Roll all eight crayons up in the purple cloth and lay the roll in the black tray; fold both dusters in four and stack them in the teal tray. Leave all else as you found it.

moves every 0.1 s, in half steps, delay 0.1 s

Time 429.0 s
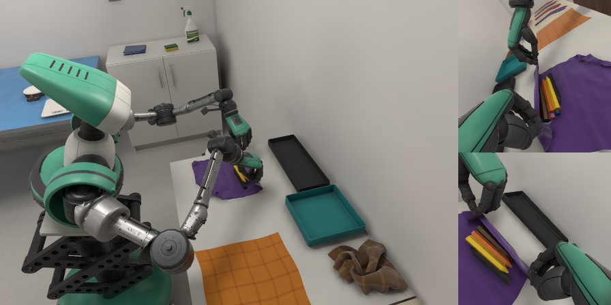C539 R508680439500600500588500547000t515550620i521555625m504554625r488551621l473553609e456657351 L500683486503600495448506585000t514455622i520444626m504446625r487451622l473448609e418672539

hold
hold
R488504497 L490502500
R479510493 L481506495
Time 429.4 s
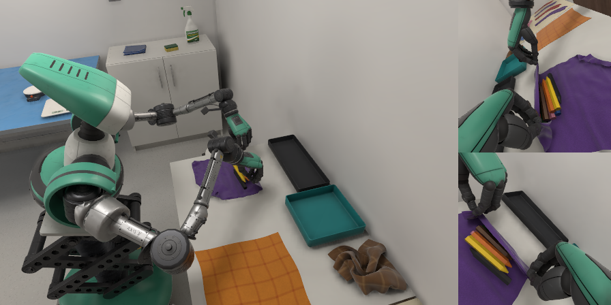C539 R508680439500600500588500547000t515550620i521555625m504554625r488551621l473553609e456657352 L500683486503600495448506585000t514455622i520444626m504446625r487451622l473448609e418672539

R475514492 L477508494
R477514493 L479510495
R479514493 L481510495
R479514495 L480510497
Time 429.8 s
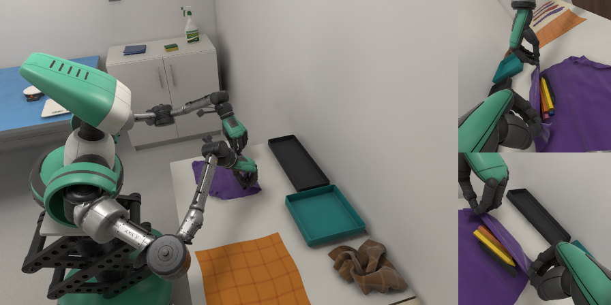C539 R503683437500600500588500547000t515550620i521555625m504554625r488551621l473553609e454658349 L495685485503600495448506585000t514455622i520444626m504446625r487451622l473448609e415674541

R481514495 L480510497
R482514496t503514493 L482510498
R489508495 L490506498
L496502499
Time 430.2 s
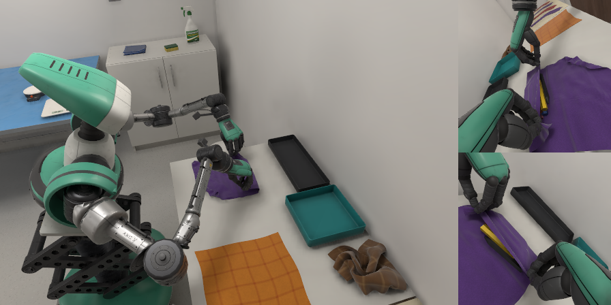C539 R499686437500600500588500547000t515550620i521555625m504554625r488551621l473553609e453660346 L492687484503600495448506585000t514455622i520444626m504446625r487451622l473448609e412676542

Rr500499500l500499500
R500500500 L500500502
L500500502
hold
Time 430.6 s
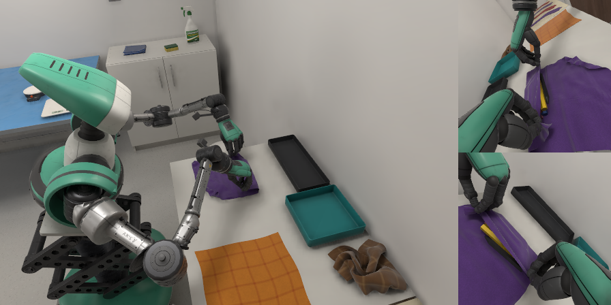C539 R499687437500600500588500547000t515550620i521555625m504554625r488550621l473552609e452660346 L491688484503600495448506585000t514455622i520444626m504446625r487451622l473448609e412676542

R500502498 L498502500
R499508498 L496506499
R497514495 L495508497
R497518495 L495510497
R499518496 L495510497
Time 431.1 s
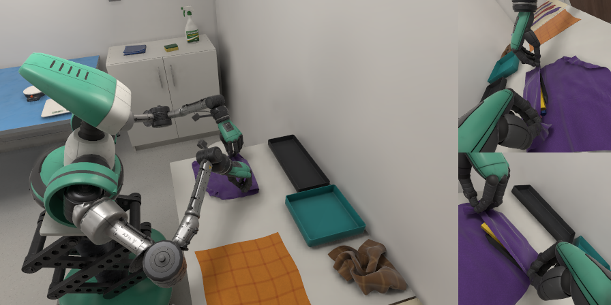C539 R498688436500600500588500547000t515550620i521555625m504554625r488550621l473552609e452660345 L491689484503600495448506585000t514455622i520444626m504446625r487451622l473448609e411676543

R499518498 L497508497
R499518498t503514493 L498508500
R500520498 L498508500
R500516498 L498508500
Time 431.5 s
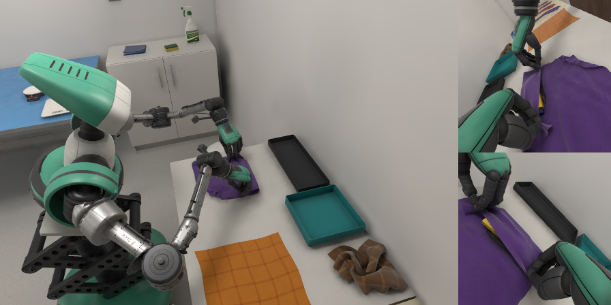C539 R498692436500600500588500547000t515551620i521555625m504554625r488550621l473552609e451662344 L490691483503600495448506585000t514455622i520444626m504446625r487451622l473448609e410677543

Rm501494497
hold
R500502498
hold
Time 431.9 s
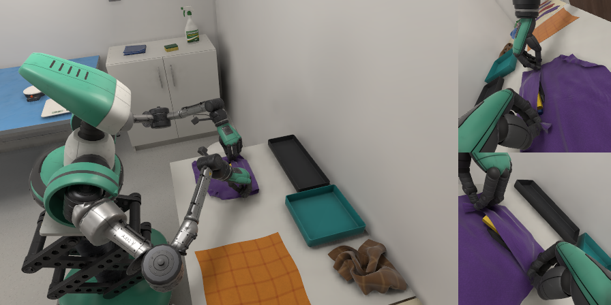C539 R498694436500600500588500547000t515551620i521555625m504554625r488550621l473552609e450663344 L490692483503600495448506585000t514455622i520444626m504446625r487451622l473448609e410678543

R499500498 L496500501
R498498500 L490498498
R496496499 L486496497
R496496499 L486496497
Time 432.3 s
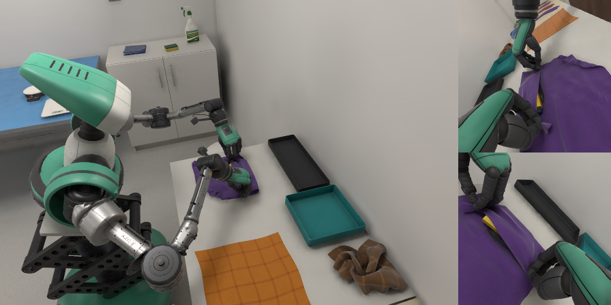C539 R498694436500600500588500547000t516551620i521555625m505554625r488550621l473552609e451663344 L489692482503600495448506585000t514455622i520444626m504446625r487451622l473448609e409678543

R498496500 L489498495
L493504496
R500502502 L497508497
R500504502 L498510500
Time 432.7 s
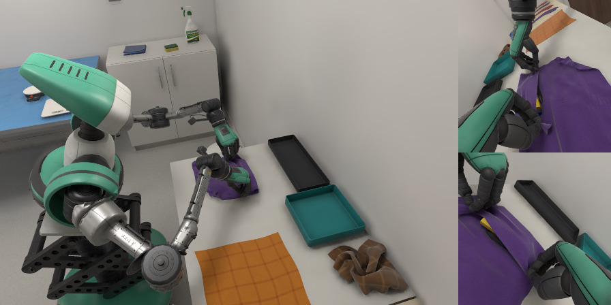C539 R498694436500600500588500547000t515551620i521555625m505554625r488550621l473552609e451662344 L487692482503600495448506585000t514455622i520444626m504446625r487451622l473448609e408678544

L498508500
hold
R500500498
hold
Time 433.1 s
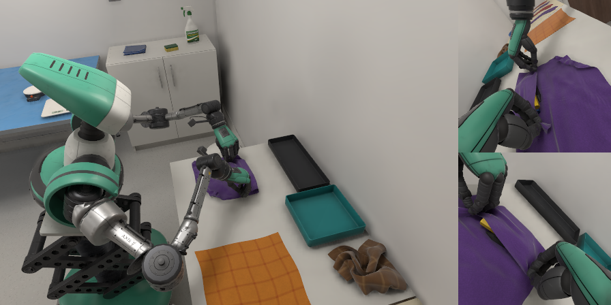C539 R498694436500600500588500547000t515551620i521555625m505554625r488550621l473552609e451663345 L487693481503600495448506585000t514455622i520444626m504446625r487451622l473448609e408679544

hold
hold
hold
hold
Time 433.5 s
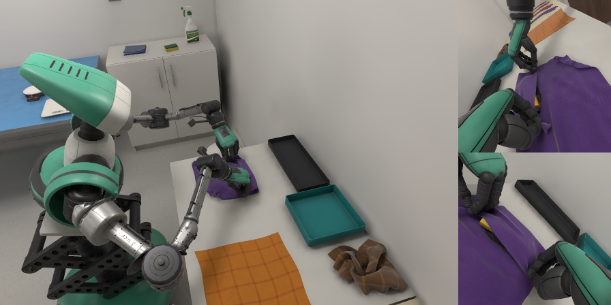C539 R498694436500600500588500547000t515551620i521555625m505554625r488550621l473552609e451663344 L487693481503600495448506585000t514455622i520444626m504446625r487451622l473448609e408679544

R498500500t502510495i499487495m500495497r500502500l499502500 L500500502t503483492i500514494m500505497r500498500l499499500
R496500499t501497501i499496498m500501499r500507501l499506500 L499500504t502496498i501505497m500499499r500493500l499494500
R495498497t500484504i500505500m500508500r500508500l499510500 L499500506t501510502i501496499m500493500r500489500l499488500
R495498497t499480505i500508500m500509501r500508499l500511500 L499500506t500515503i501494500m500492501l500490500
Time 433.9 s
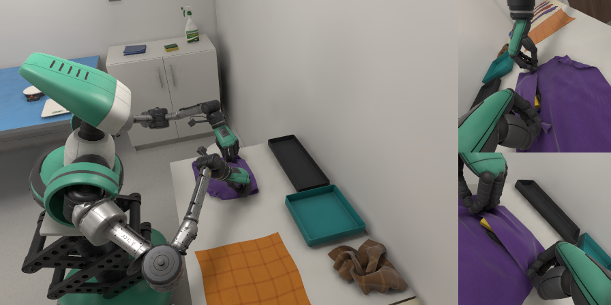C539 R497694436500600500588500547000t515551620i522555625m504554625r488551621l472553609e450663344 L487693482503600495448506585000t514455622i520444626m504446625r487450621l472448609e408679544

Rt500479504i499508500m500509501r500509500e499492496 L499498504t500517503i501493500m500493500r500492500l500493500
R496496499t500491501i499504500m500504500l501505500 L497496503t500508501m500496500l501496500
R495480497m500501500 L497482503i500499500m500499500
R495466497t500501500r500501500l500501500 L497468503t500499500
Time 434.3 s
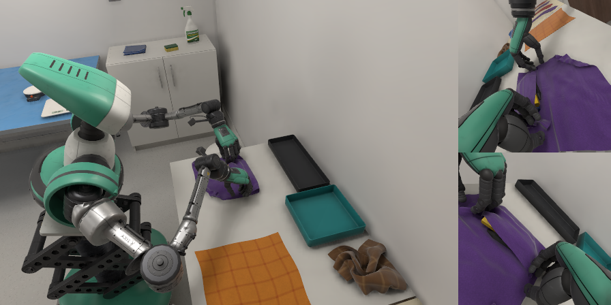C539 R497694436500600500588500547018t515530624i521563625m504564626r488562621l472564609e450662344 L486693483503600495448506585018t515470624i521437625m504437625r487438621l472436609e407679544

R497460497 L497458503
R495462497500498500500t500497500i500504500m500503500r500504500l500504500 L491462502t500503500i500497500m500497500r500496500l500496500
R481474495500486500500t500495500i500506500m500505500r500506500l500506500 L470476497500506500500t500507500i500493500m500493500r500493500l500493500
R467488490500472500500t500495500 L446490493500510500500
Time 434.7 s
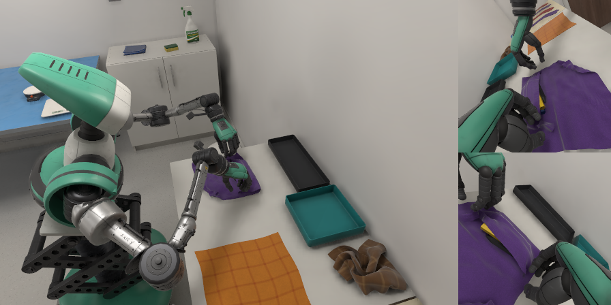C539 R496686435500600500588500548020t515529624i521564625m504564625r488565622l472567609e451659343 L485685484503600495448506585019t515470624i521436625m504436625r487436621l473434609e408676545

R460496488500466500500 L434496491500512500500e467500525
R460496488500466500500 L433494488500512500500
R462498489500466502500 L433496488500512502500
R462498489501466502500 L434498491500512502500
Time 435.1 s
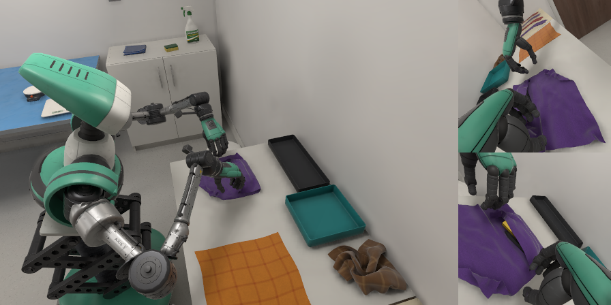C539 R488685433501600500575500567029t515525624i521569625m504569625r488570622l472572609e446658337 L472684482503600495455506589032t515477624i521430625m504429625r487430621l473428609e402676550

R459496490502466500500 L443508491
R457498490500466500500 L451516489
R445514491500470502500 L455520489
R438528494500476502500e470492472 L459520490
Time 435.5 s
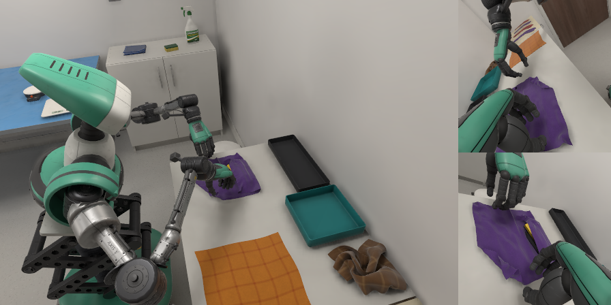C539 R479684430501600500555500584030t515525624i521569625m504569625r488570622l472572609e441657332 L460686479503600495460506591032t515477624i521430625m504429625r487430621l473428609e394677553

R458522496500486500500 L475512494
hold
hold
L500500500500502500500
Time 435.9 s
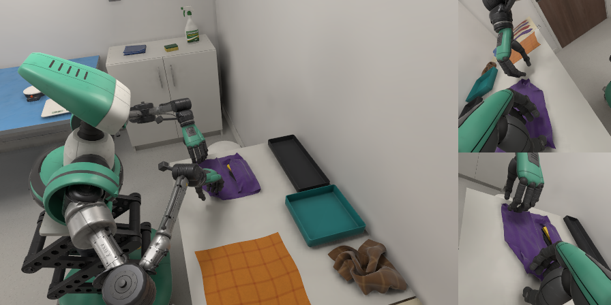C539 R470688430501600500545500589030t515525624i521569625m504569625r488570622l472572609e437656328 L454688478503600495460506591032t515477624i521430625m504429625r487430621l473428609e390677555

hold
hold
R503504507 L500508498500506500500
R509510512 L502518499500510500500
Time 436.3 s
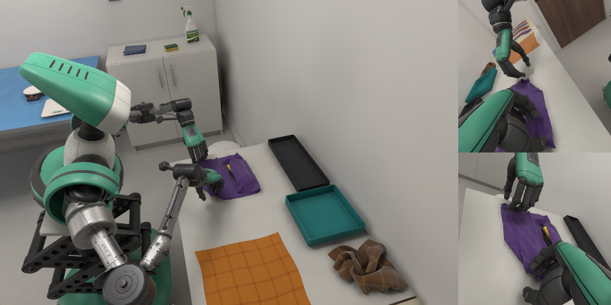C539 R470688430500600500545500589030t515525624i521569625m504569625r488570622l472572609e437656328 L454688478503600495460506592032t515477624i521430625m504429625r487430621l473428609e390677555

R511514515 L504522499500512500500
R509514514 L503520497500514500500
R504520509 L500520498
R501526502 L500520500
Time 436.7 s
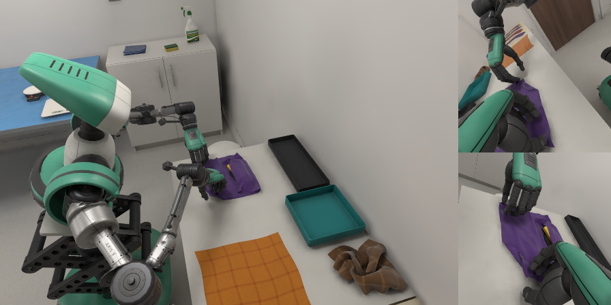C539 R472691433500600500545500589030t515525624i521569625m504569625r488570622l472572609e439658331 L455693478502600495469506595032t515477624i521430625m504429625r487430621l473428609e390679554

R500520500 L500514500500500500500
R500510500 L500506500
R500506500 L500504500
L500506500
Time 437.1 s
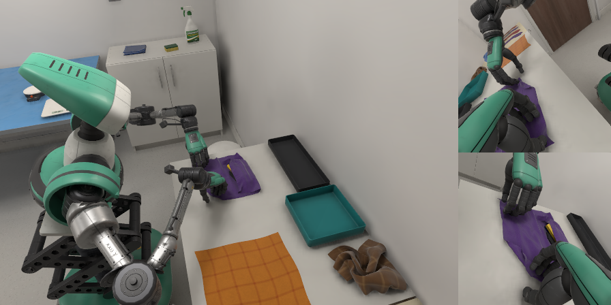C539 R473695433500600500545500589030t515525624i521569625m504569625r488570622l472572609e439659331 L455695478502600495470506595032t515477624i521430625m504429625r487430621l473428609e390680553

R500502500
hold
Rm500501500
hold
Rm499501500
R498502501502500500500 L500506498504500501500
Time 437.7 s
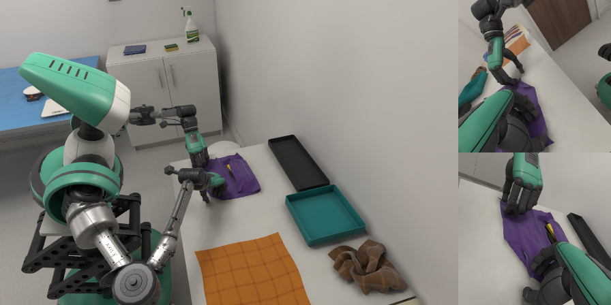C539 R472696433501600500545500589030t515524624i521569625m504569625r488570622l472572609e439659331 L455696478502600495470505595032t515477624i521430625m504429625r487430621l473428609e390680553

Ri501500501 L500506498508500502500
R500502500502500499500
hold
L500504500500500502500
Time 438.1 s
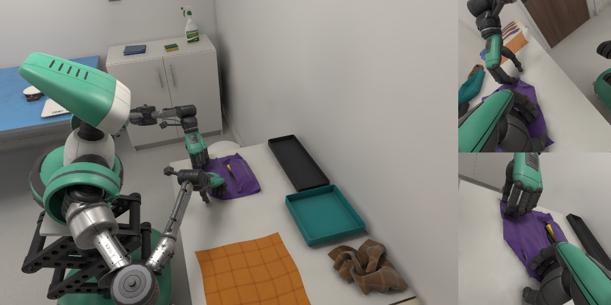C539 R472696433501600502545498589030t515524624i521569626m503569625r488570622l472572609e438659330 L455696477501600499470501595032t515477624i521430625m504429625r487430621l473428609e392680553

R500502502m501500500
Lt500500501
Rt500502500i500499500m500498500r500498500l500499500 Lt500497500i500502500m500503500r500502500l500502500
R501502502t500504499i500496499m500499500r500493500l500494500 L500504498t501494499m500502500r500505500l500505500
R503502505t500502500i500497500m500499500r500498500l500498500 Lt502483496i500508499m500505499r500505500l500506500
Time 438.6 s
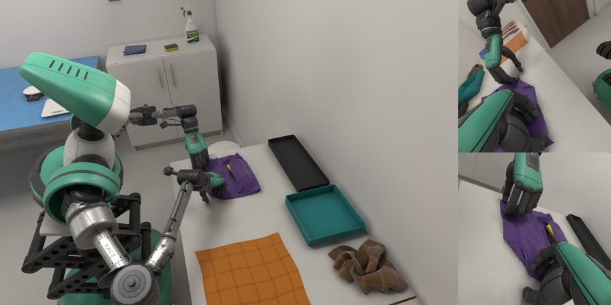C539 R472696433501600502545498589029t515525624i521568626m504569625r488570622l472571609e438659330 L455696477500600499470501595031t515476625i521430625m504430625r487430621l473428609e392680553

Rt500503500i500497500r500496500l500495500 L501504496t503473492i499512497m500507498r500504500
R503502503t501510498i499495499m500498500r500497500 L501504496t502475491i499513496m500507497r500503500l500503500
R503502505t500503500i500498500m500496500r500498500l500498500 L501502496i500510497m500506498r500504500l500503500
Rt500502500i500497500r500497500l500498500 L501500496t501491496i500508498m500505499r500504500l500504500
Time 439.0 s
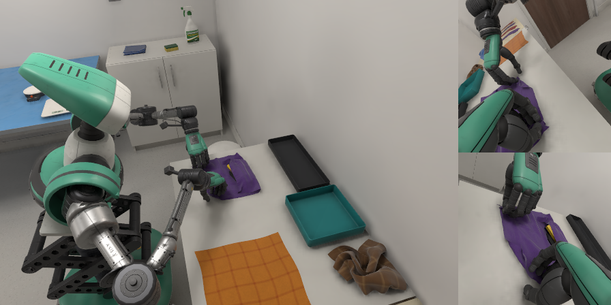C539 R473696434501600502545498589021t515530624i521564625m504567625r488564622l472566609e439660331 L455696477500600499470501595000t517454619i520440623m504438623r487436621l473434610e392680552

R501500502t499500502m500496501l500498500 L501500496t501492497
R503500505t499500500i499500500m500501500r500496500l500496500 L501500496t501492497i499509497m500503500r500503500l500503500
R503502505t501510497i500495498m500497499r500496500l500495500 L501500496t502491497i500510497m500503500r500503500l500503500
R503502505t500504500i500496500m500496500r500495500 L501502496t502491497i500511497m500503500r500503500l500503500
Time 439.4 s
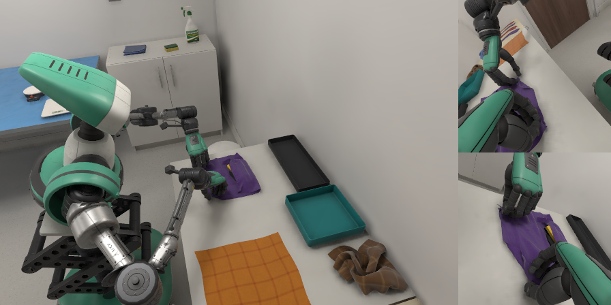C539 R473696435501600502545498589015t515532624i521561625m504563625r488561622l472563609e440660332 L455696476500600499470501595000t516451618i521441624m504442623r487440621l472438610e393680552

R501500504i500498501m500497501r500494500l500495500 L501500496t502492497m500503499r500503500
R501500504t499499502i500499501m500497501r500494500l500495500 L501500496t502491496i499510496m500504499r500503500l500503500
Rt500503500i500497500m500496500r500494500l500494500 Li499511496r500503500
Rt500505500i500496500m500495500r500494500l500494500
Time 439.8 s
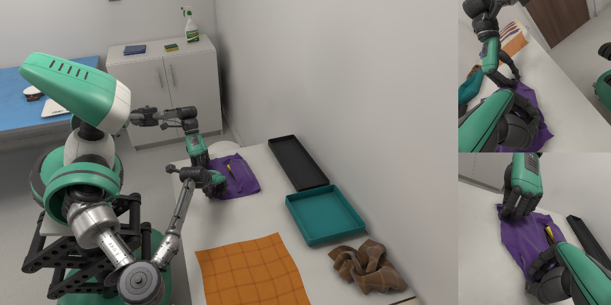C539 R473696436501600502545498589007t515536624i521557625m504559625r488554622l472557609e441661333 L455696475500600499470501595000t515448618i521443624m504445623r487444622l472441610e394681551

Rt500505500m500495500r500495500l500494500 Lt503491496m501503499l500501500
Rt500504500i500496500m500495500 Lt503490496i499511496r500501500l500501500
Rt500506500i500496500m500495500 Li499512496
Rt500506500i500495500m500495500 Lm500503499r500501500l500502500
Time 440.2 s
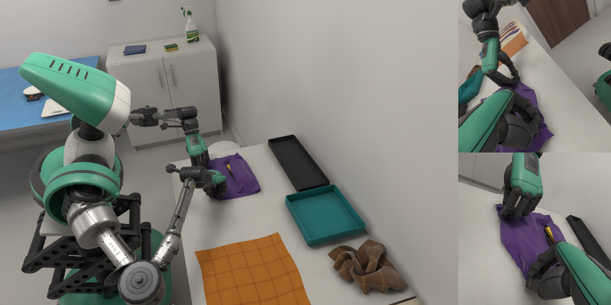C539 R474696436501600502545498589000t515540625i521554625m504554625r488548622l472550610e441661333 L455696475500600499470501595000t515448618i521443624m504446623r487446622l472443610e394681551

Rt500507499i500494499m500495500 Lt503489495i499513495m500504499r500501500
Rt500508497i500495498m500498499 Lr500501500
Rt501521492i499488495m500494497 Lr500501500
Rt503532487i498483493m501492496 Lt503488494i498513495m500504499r500501500l500501500
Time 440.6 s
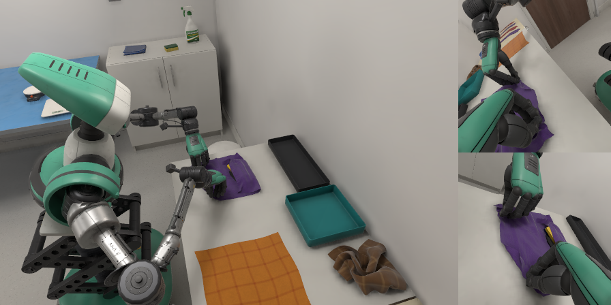C539 R474696436501600502545498589000t515542626i521551626m504549626r488547622l472549609e441661333 L455696475500600499470502595000t515448619i522444625m505447623r487447622l472445610e394681551

Rt504533485i498483492m501491496
Lr500501500
Rt505530486 Li499514495
Lr500501500l501501500
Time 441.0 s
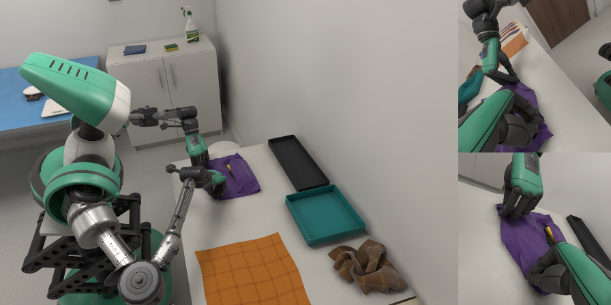C539 R474696436501600502545498589000t513548624i521549625m504548625r488547622l472549609e441661333 L455696475500600499470502595000t514448619i521444625m504448623r487448622l472446610e394681551

Lm500504498
Lt503487493r500501500
hold
Li498514494
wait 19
R500494498 L501496502
R499488496 L501490502
R497482493 L501484502
